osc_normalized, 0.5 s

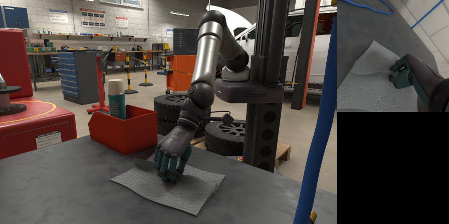R 397 623 14, 7 -2 -100, 64 77 3, 3, tips 16 40 122, 20 57 124, 4 61 125, -13 60 123, -28 61 111. Camera 430 1182 346, -3 -97 -26, -100 3 0

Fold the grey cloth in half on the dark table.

[-0.002, 0.000, 0.005, 0.000, 0.000, 0.000, -0.69, 0.003, -0.229, -0.015, 0.001, 0.123, -0.004, 0.001, 0.105, -0.005, 0.002, 0.109, -0.010, 0.009, 0.117, -0.016]
